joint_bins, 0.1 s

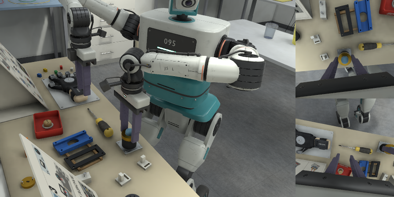R joints 132 45 -120 113 -63 81 -99, 400 -201 123, 0 0 -100, 38 93 0, 42. L joints 103 19 -98 95 103 -85 -126, 439 35 57, 0 -1 -100, -36 -93 1, 53. Torso joints 244. Base. Camera 1018 432 616, -74 -43 -52, -54 84 7

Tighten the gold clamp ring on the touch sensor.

128 128 128 128 128 128 128 84 128 128 128 128 128 128 128 160 128 128 128 128
